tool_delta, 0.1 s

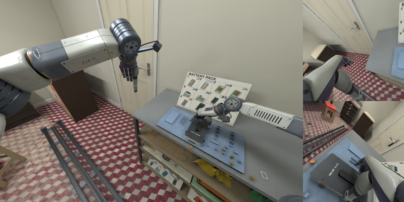R 306 490 436, 0 100 2, -82 -1 58, 66, tips 15 -8 124, 15 102 125, 6 44 74, -10 40 66, -21 39 60. L -83 218 446, 0 100 0, 23 0 -97, 96, tips 15 12 123, 21 -106 124, 4 -106 125, -13 -107 122, -28 -104 102. Base. Camera 559, 0 58 81, 100 0 0

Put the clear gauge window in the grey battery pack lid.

R501494500500500499481t500514497i500487500m500500500l500500499
